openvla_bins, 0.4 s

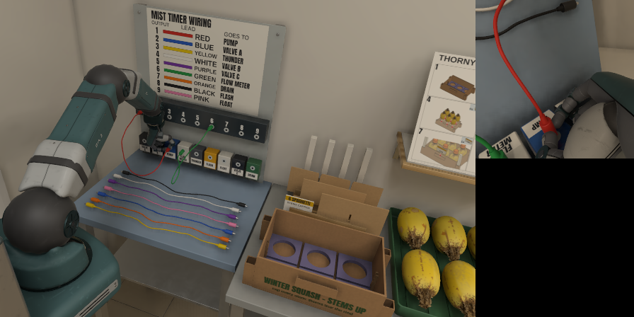R -263 -39 1356, 57 44 69, -82 32 47, 2, tips 19 35 107, 19 58 108, 7 45 62. Camera 779, 9 -85 -52

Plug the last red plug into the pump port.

128 129 126 128 128 128 21 128 111 137 126 144 136 128 128 128
